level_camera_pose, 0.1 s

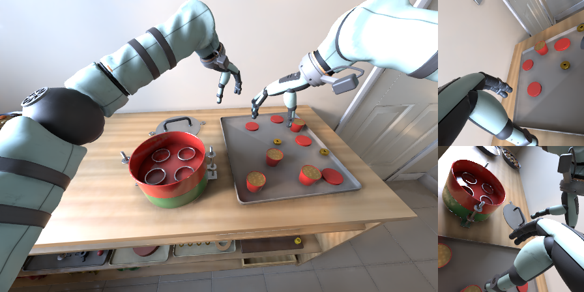R 128 213 322, 0 100 0, -87 0 49, 72, tips 13 -3 104, 18 82 105, 3 81 105. L 29 213 455, 0 100 -1, -69 -1 -72, 76, tips 13 5 104, 18 -84 105, 4 -84 106. Base. Head 4 29. Camera 414, -1 69 72, 100 1 0
R532553330500600500413500549072t500500500i500500500m500500500 L507553364500600499431499428076t500500500i500500500m500500500 B500500500 E500500

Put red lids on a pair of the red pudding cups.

R533553330499600500413500549072 L508553364499600500431499428077t500501500i500501500 B511471439 E500501
